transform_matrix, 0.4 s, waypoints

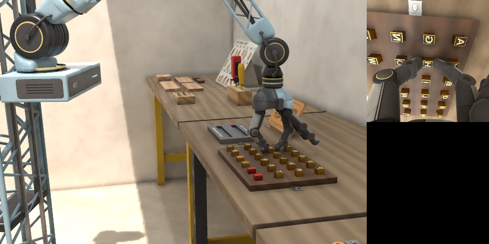R 760 -53 24, -1 0 -100, 96 28 -1, 17, tips 0 -21 176, 30 124 158, 0 18 178, -30 124 158. Camera 630 -1322 402, -10 97 -23, 99 9 -3
matrix: -0.280 0.960 -0.007 0.760 0.960 0.280 -0.001 -0.053 0.001 -0.007 -1.000 0.024; gripper: 0.017; thumb: 0.000 -0.021 0.176; index: 0.030 0.124 0.158; middle: 0.000 0.018 0.178; ring: -0.030 0.124 0.158

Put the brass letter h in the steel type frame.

matrix: -0.280 0.960 -0.007 0.757 0.960 0.280 -0.001 -0.045 0.001 -0.007 -1.000 0.050; gripper: 0.001; thumb: 0.000 -0.014 0.173; index: 0.030 0.111 0.168; middle: 0.000 0.007 0.174; ring: -0.030 0.111 0.168
